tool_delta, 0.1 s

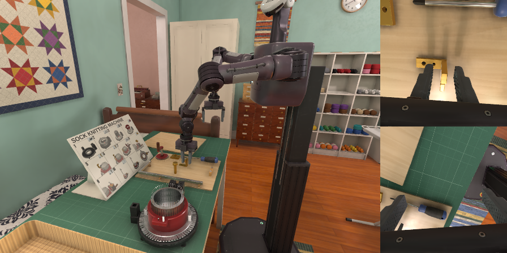R 145 343 1164, 0 100 -1, 99 0 13, 110. L -18 519 952, 0 100 -1, 94 0 -34, 30. Base. Camera 560, 0 32 95, 100 0 0

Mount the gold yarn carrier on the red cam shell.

R500500500 L501501509500500500498 B500500500
